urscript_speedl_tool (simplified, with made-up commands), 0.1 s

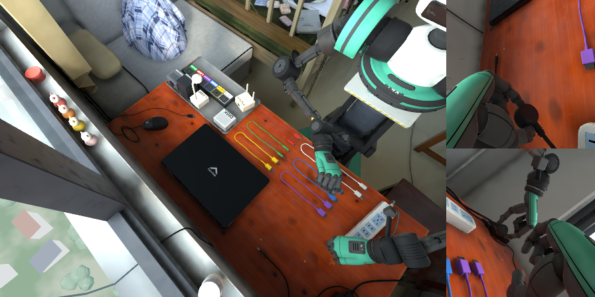R 327 786 185, -18 72 -67, 20 -64 -74, 14, tips 17 26 106, 17 68 108, 6 44 74, -10 40 66, -22 39 60. L 344 800 -7, 9 97 -22, 96 -15 -23, 18, tips 15 -23 124, 16 -67 125, 7 -45 63, -10 -43 56, -22 -42 51. Base. Camera 878, -3 91 41, 100 3 0

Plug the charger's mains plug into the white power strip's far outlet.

right: speedl(in_tool([0.000, 0.000, 0.000, 0.00, 0.00, 0.00]), a=5)
right: rq_move(216)
right: set_thumb([0.000, 0.000, 0.000])
right: set_index([0.000, 0.000, 0.000])
right: set_middle([0.000, 0.000, 0.000])
right: set_ring([0.000, 0.000, 0.000])
right: set_little([0.000, 0.000, 0.000])
left: speedl(in_tool([0.017, 0.053, -0.007, 0.19, 0.65, -0.16]), a=5)
left: rq_move(246)
left: set_thumb([0.000, 0.010, 0.010])
left: set_index([0.000, -0.010, 0.010])
left: set_middle([0.000, 0.000, 0.000])
left: set_ring([0.000, 0.000, 0.000])
left: set_little([0.000, 0.000, 0.000])
set_base([0.000, 0.000, 0.00])
